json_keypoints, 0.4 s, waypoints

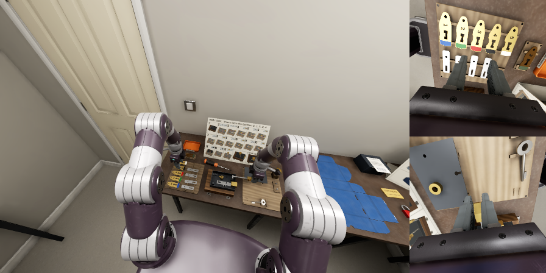R 478 -182 990, 0 -1 -100, -100 -2 0, 17. L 459 277 1032, 0 0 -100, 100 2 0, 38. Base. Camera 22 18 1748, 69 15 -70, 22 -98 0
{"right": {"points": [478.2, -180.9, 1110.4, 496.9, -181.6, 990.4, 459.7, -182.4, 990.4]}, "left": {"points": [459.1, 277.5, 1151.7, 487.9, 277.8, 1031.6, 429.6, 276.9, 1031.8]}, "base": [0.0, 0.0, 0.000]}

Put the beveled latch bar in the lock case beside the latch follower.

{"right": {"points": [487.4, -97.8, 1104.8, 501.0, -97.3, 984.8, 473.7, -97.9, 984.8]}, "left": {"points": [459.6, 278.1, 1151.3, 488.5, 278.4, 1031.2, 430.1, 277.5, 1031.4]}, "base": [0.1, 0.0, 0.000]}
